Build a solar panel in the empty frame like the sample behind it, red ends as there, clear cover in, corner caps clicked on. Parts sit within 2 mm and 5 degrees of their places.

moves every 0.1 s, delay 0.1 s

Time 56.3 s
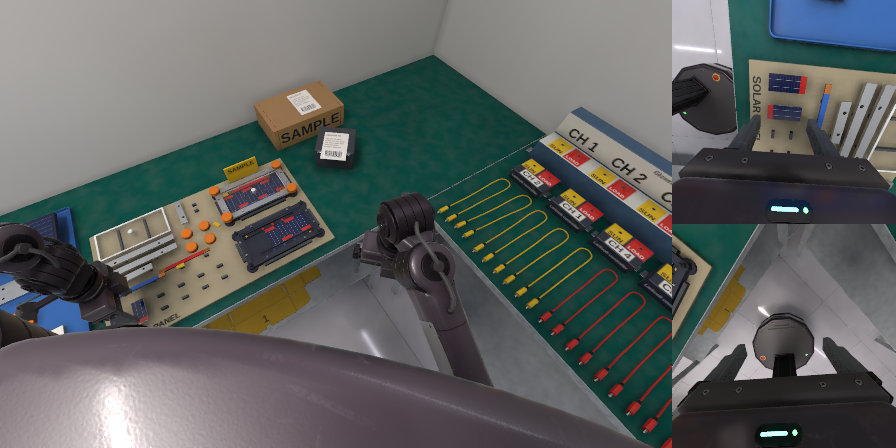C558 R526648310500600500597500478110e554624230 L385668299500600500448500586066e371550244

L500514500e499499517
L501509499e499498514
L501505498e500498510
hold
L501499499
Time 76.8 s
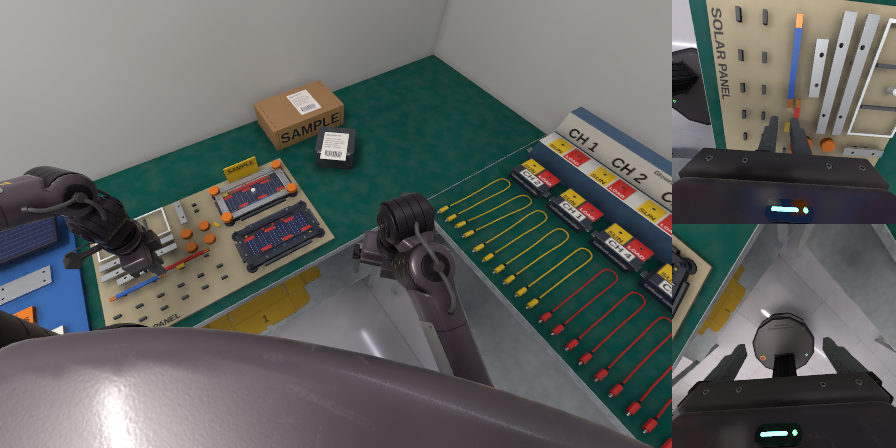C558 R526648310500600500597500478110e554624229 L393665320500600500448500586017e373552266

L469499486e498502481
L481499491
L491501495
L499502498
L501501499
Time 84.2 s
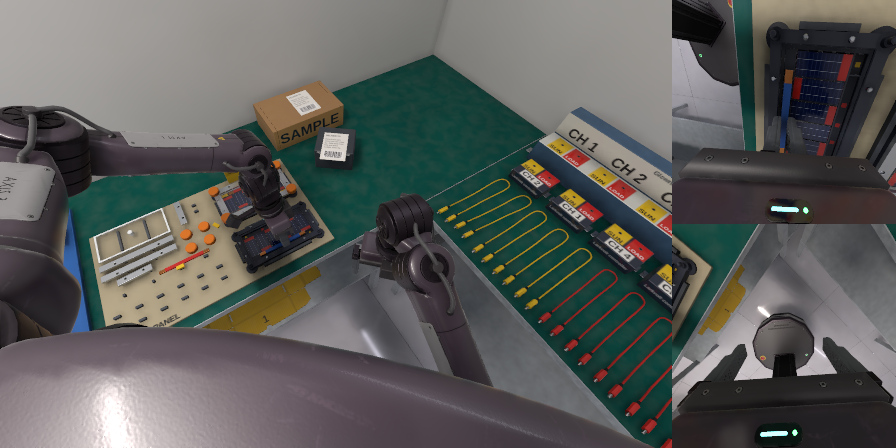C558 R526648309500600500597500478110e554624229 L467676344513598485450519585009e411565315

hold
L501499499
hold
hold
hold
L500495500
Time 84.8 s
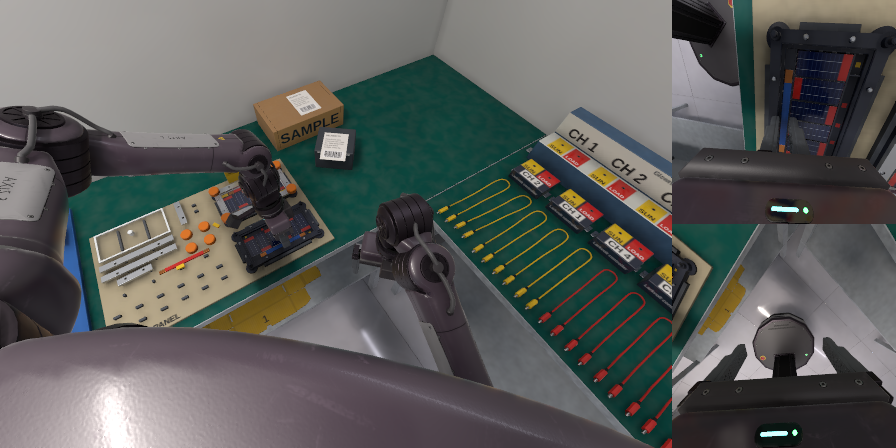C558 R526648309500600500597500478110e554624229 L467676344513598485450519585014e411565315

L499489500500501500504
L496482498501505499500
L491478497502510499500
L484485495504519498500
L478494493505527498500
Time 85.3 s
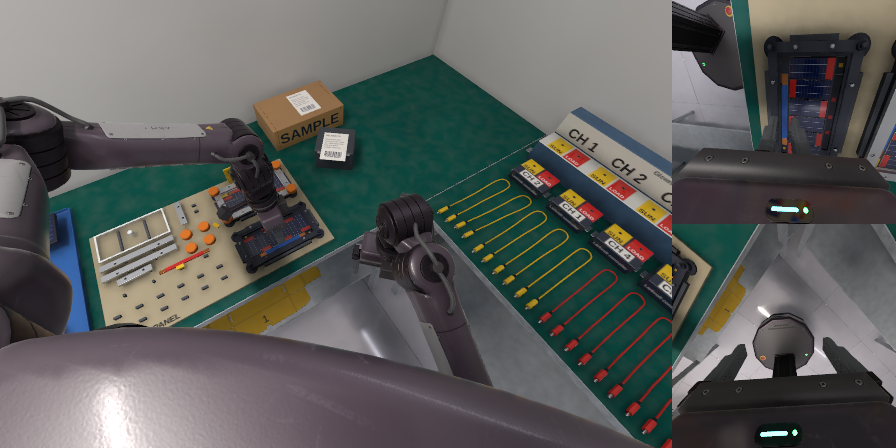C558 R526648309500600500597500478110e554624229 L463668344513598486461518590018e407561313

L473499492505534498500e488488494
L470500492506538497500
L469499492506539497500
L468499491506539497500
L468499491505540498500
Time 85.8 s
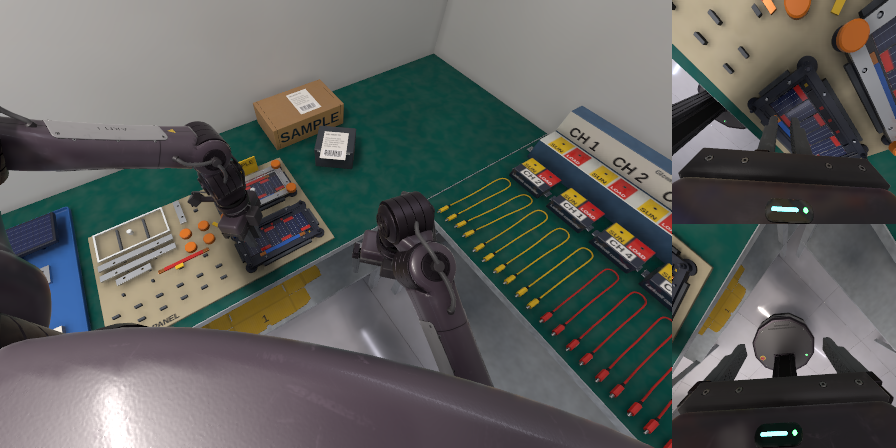C558 R526647309500600500597500478110e554624229 L447667340509599489529508596018e398554307

L469499491505540498500
L469499491505540498500e483499481
L469499491505540499500e483503480
L469500491505540499500e483505478
L469500491504540499500
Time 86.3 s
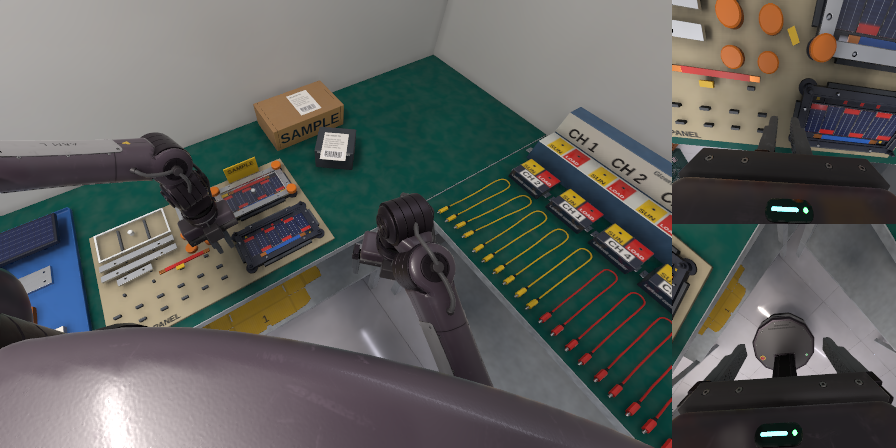C558 R526648309500600500597500478110e554624229 L429668336506600493587498549018e388553297

L468499491504540500500
L469498492504540500500
L469499491503540500500
L469499491503540500500
L469499491503541500500
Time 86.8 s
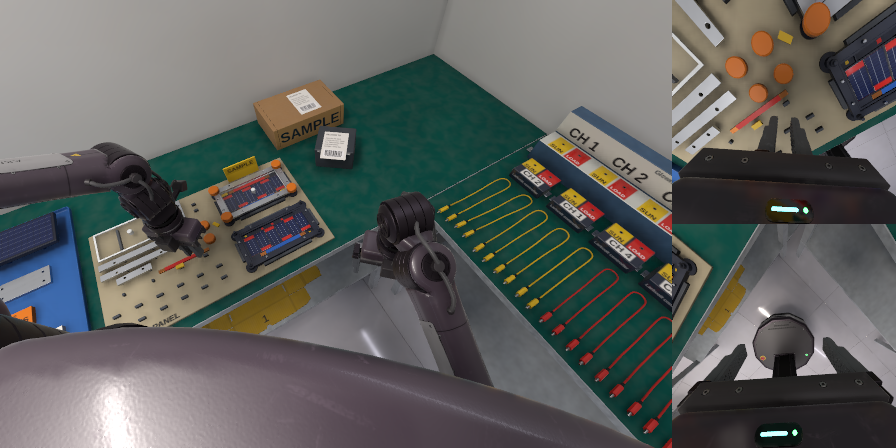C558 R526647310500600500597500478110e554624229 L411667332503600496597496474018e380552285

L469499491503540501500
L472499492502536501500
L476499493502531501500
L483499495502523501500
L489499497501515501500
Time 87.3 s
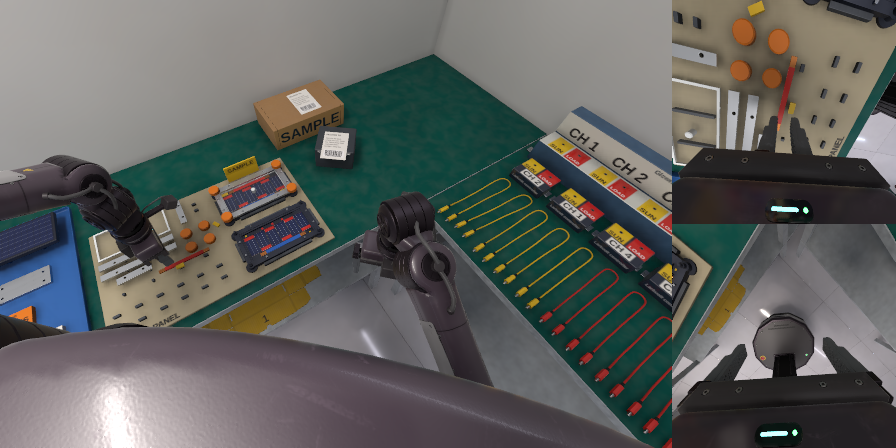C558 R526648310500600500597500478110e554624229 L396667328501600500560499420018e375552273

L495501498500507501500
L500503499
L501502499500500500500
hold
hold
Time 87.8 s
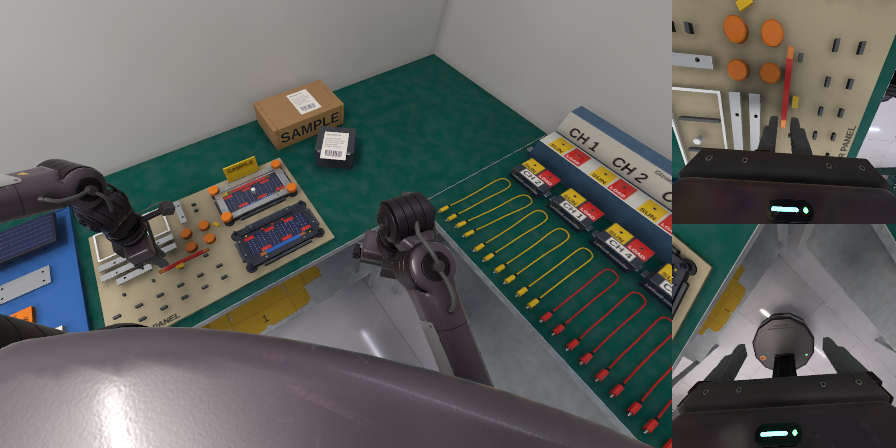C558 R526648310500600500597500478110e554624229 L394668328500600500552500414018e375552272

hold
hold
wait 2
L501509499
L502518500
L501518500
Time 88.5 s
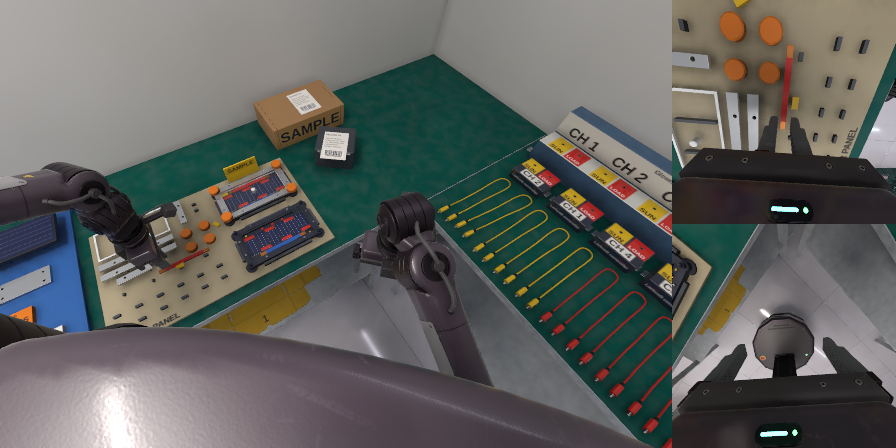C558 R526647310500600500597500478110e554624230 L394671328500600500552500414018e375552274

L501514499
L501509498
L501504499
L500501499
hold
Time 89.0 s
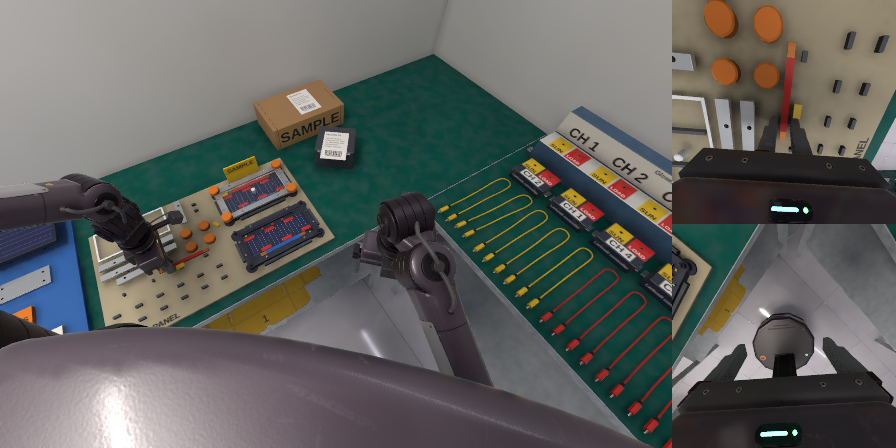C558 R526647310500600500597500478110e554624229 L394677328500600500552500414018e377554279

L501499499
L501499499500500500489
hold
hold
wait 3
L501499499501500500497
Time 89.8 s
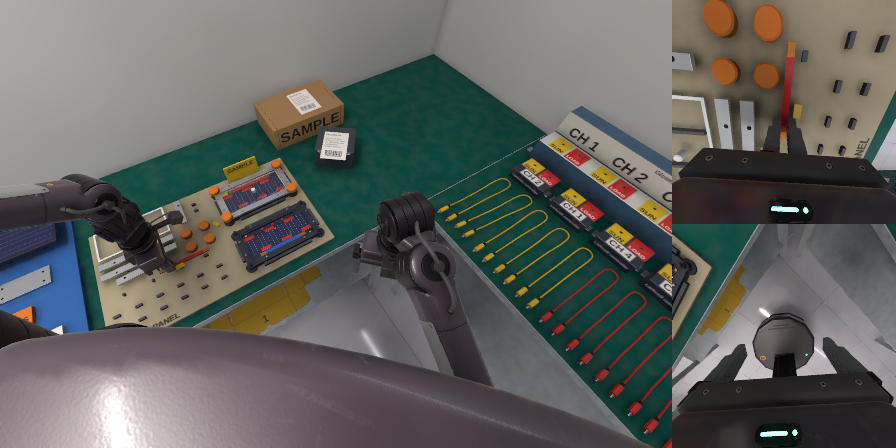C558 R526647310500600500597500478110e554624229 L394677328500600500552500414009e377554279

hold
hold
L500495499
L500490499
L501489499
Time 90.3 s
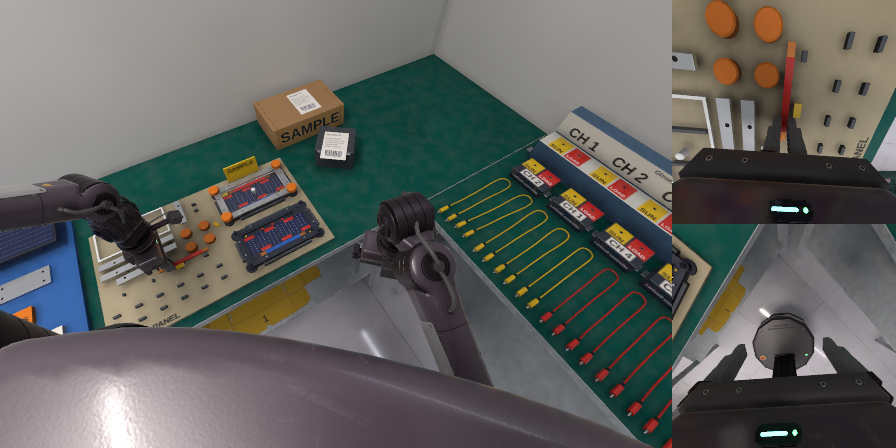C558 R526648310500600500597500478110e554624229 L394676328500600500552500414009e377554278

L502488499
L507483502
L513480506501500501500
L524485511502500502500
L535492516502500502500
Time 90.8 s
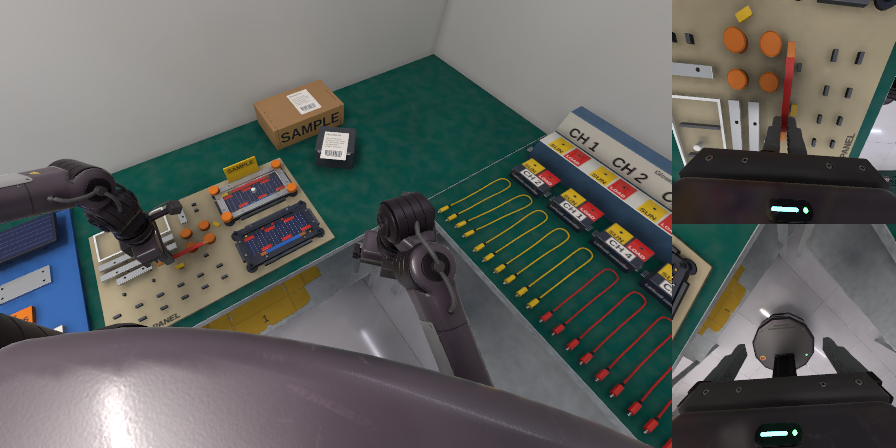C558 R526647310500600500597500478110e554624230 L398668330499600502552502414009e376553275

L542497520503500503500
L546498522504500503500
L548499522504500503500
L548499522503501503500
L548499522504501503500
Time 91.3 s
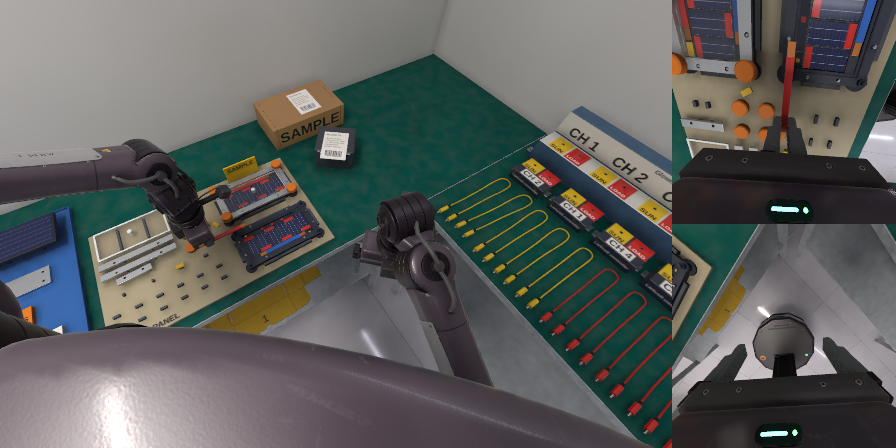C558 R526647310500600500597500478110e554624229 L422667342494599508551510415009e383554291

L547499523504500503500
L543500520503500503500
L537500517503500503500
L527500512503500502500
L517500507
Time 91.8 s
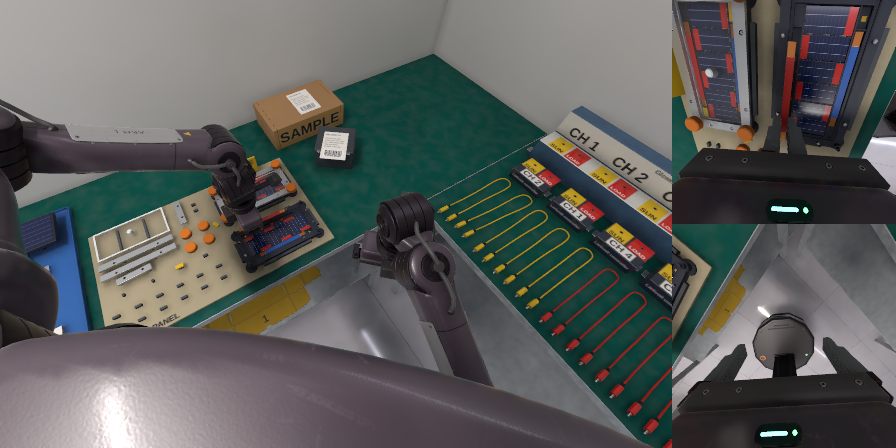C558 R526648309500600500597500478110e554624229 L445668353488598514550518415009e401557309

L508502503501500500500
L502504500
L500503499
L501501499
L501500499
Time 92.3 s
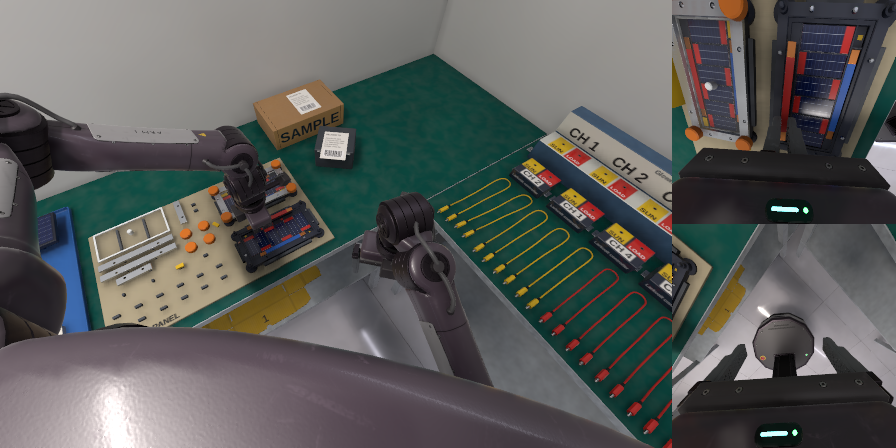C558 R526647309500600500597500478110e554624229 L448669355488598515550519415009e405559312

hold
hold
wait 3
L500504498
L499509498
L499510498
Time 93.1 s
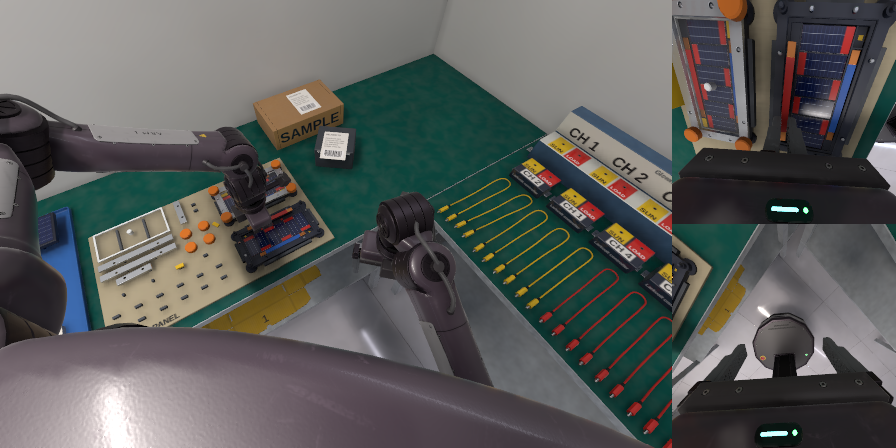C558 R526647309500600500597500478110e554624229 L448671355488598515550519415009e405559312

L500507498
L501504499
L501502499
L502500499
hold
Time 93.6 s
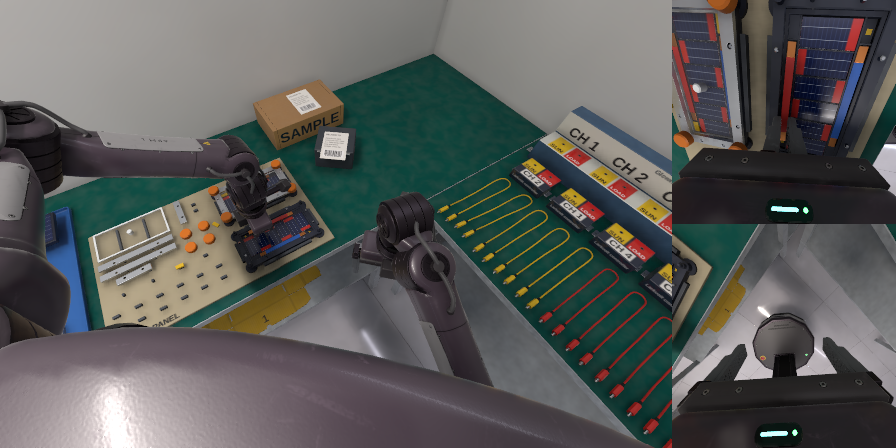C558 R526647309500600500597500478110e554624229 L448675354488598515550519415009e406561312

L501499499
L501500499
hold
hold
hold
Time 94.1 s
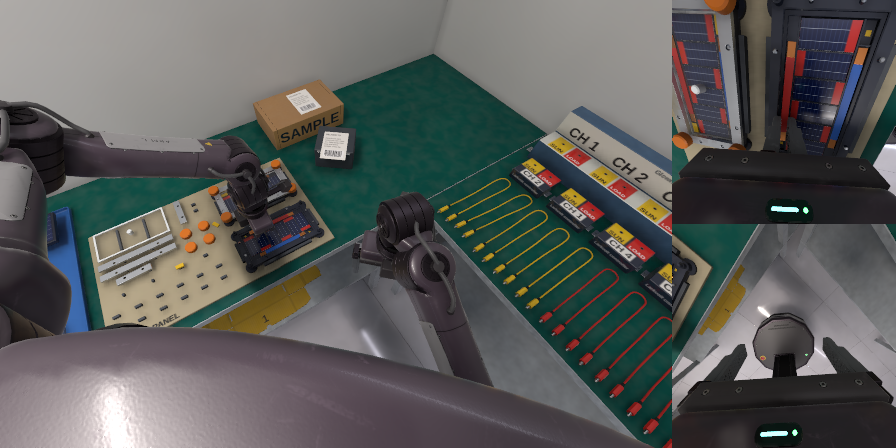C558 R526647309500600500597500478110e554624229 L448675355488598515550519415009e407561313

L501498499500500500505
hold
hold
L500499499
hold
hold
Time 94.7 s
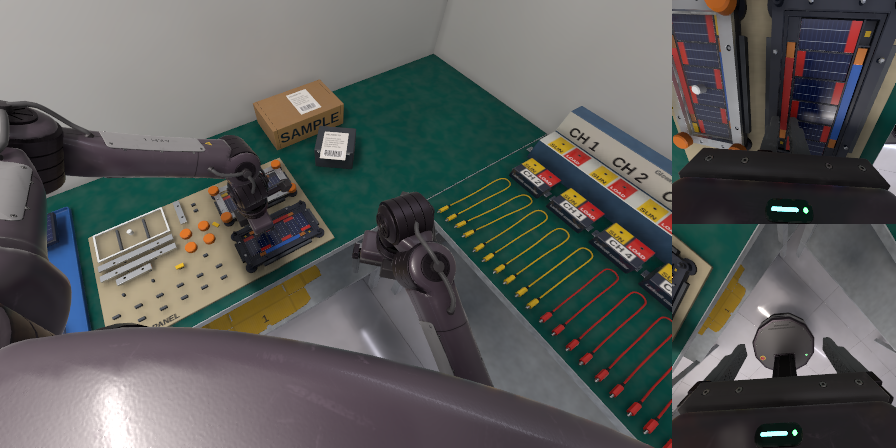C558 R526647309500600500597500478110e554624229 L448675355488598515550519415014e407561313

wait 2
L501495498
L501489497500500500504
L495478495
L487471491499500499500
L475479484498500498500
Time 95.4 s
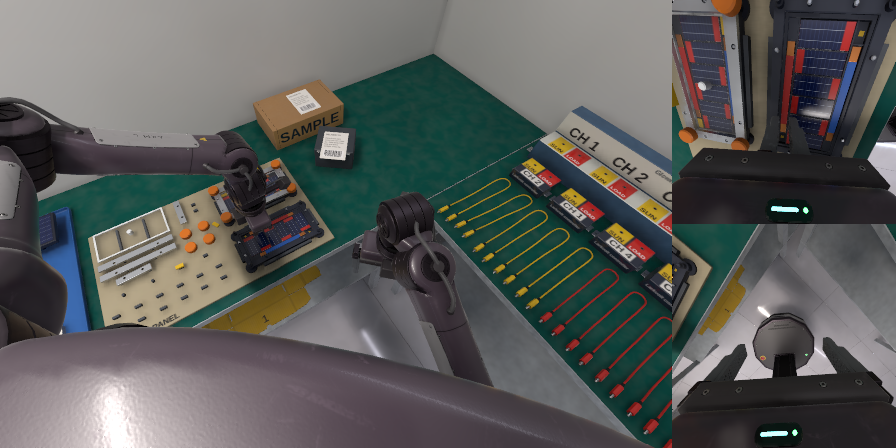C558 R526648309500600500597500478110e554624229 L447670354488598515550519415014e404559311

L465493478497500497500
L456499474496500497500
L451500471495500497500
L450500470495500496500
L451499470495500496500
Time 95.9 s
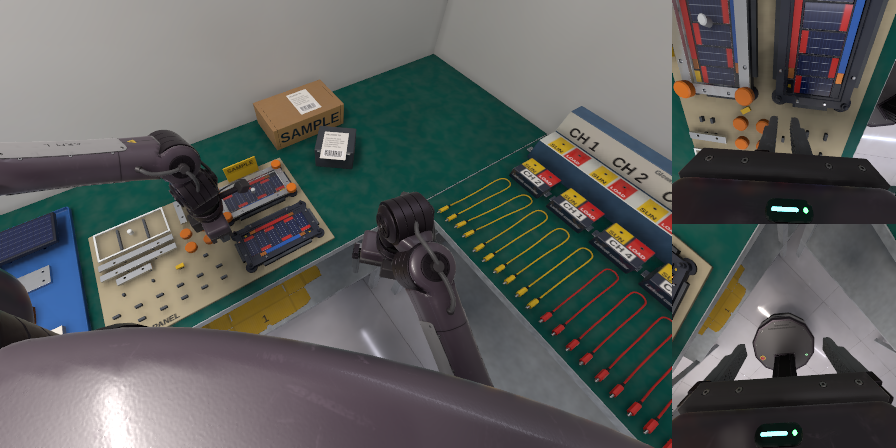C558 R526647309500600500597500478110e554624229 L427665342493599508551511414018e386554294

L455499472496500497500
L462499476496500497500
L472499482
L483500489498499499500
L493501495
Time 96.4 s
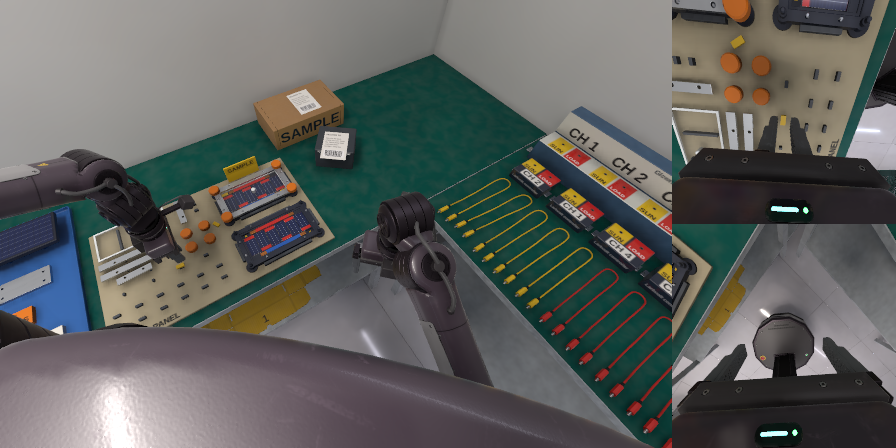C558 R526647310500600500597500478110e554624230 L404665329500600501551501414018e375553275

L498502498500500500500
hold
hold
L501499499
hold
hold
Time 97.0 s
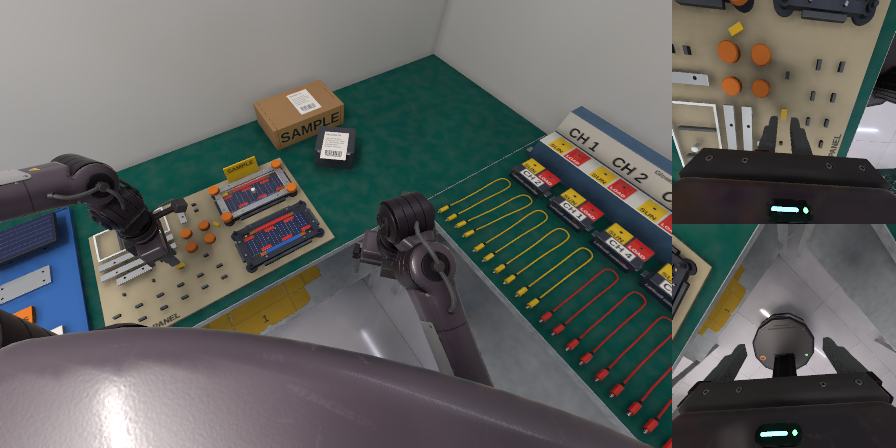C558 R526647310500600500597500478110e554624230 L402666328500600500551500414018e375552274

hold
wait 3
L500509498
L500519498
L500519499
L501514500
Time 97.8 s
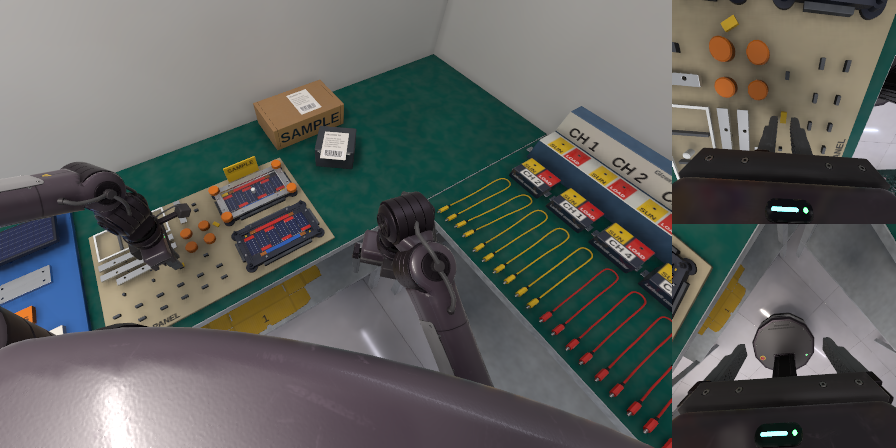C558 R526647310500600500597500478110e554624230 L401671328500600500551500414018e376553276

L501509499
L501505498
hold
hold
L500499499500500500490
hold
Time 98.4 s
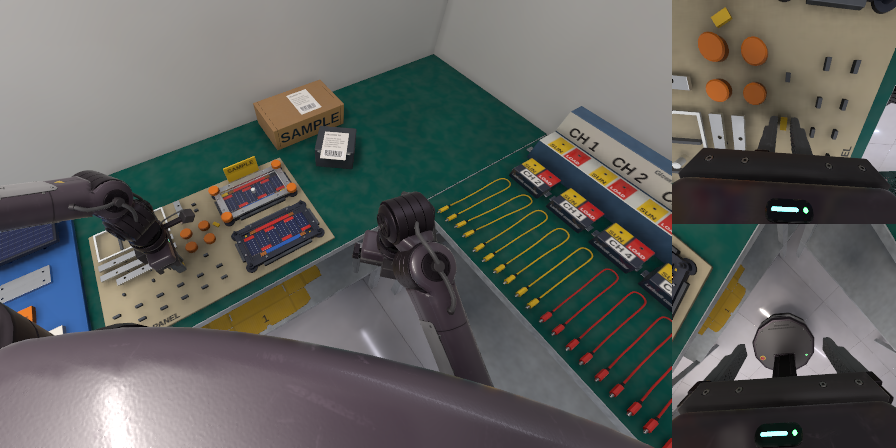C558 R526647310500600500597500478110e554624229 L401675328500600500551500414018e377554279

hold
hold
hold
hold
hold
L501499500500500501497
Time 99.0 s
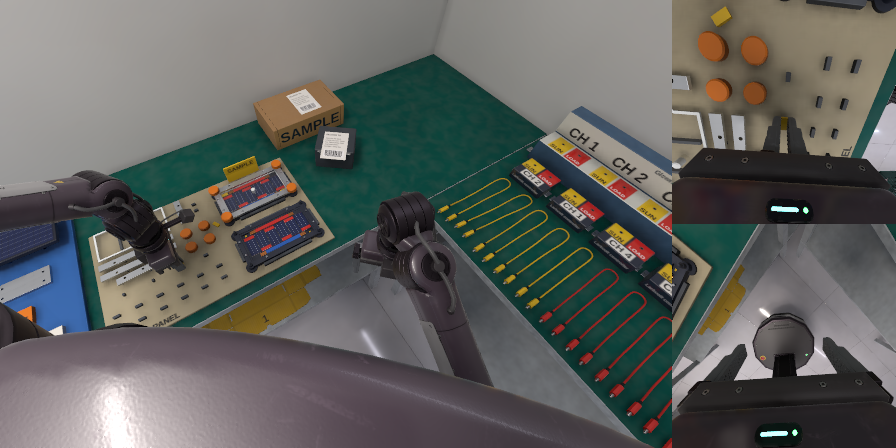C558 R526647310500600500597500478110e554624229 L401675328500600500551500414009e377554279

hold
hold
hold
L500495498
L501489499
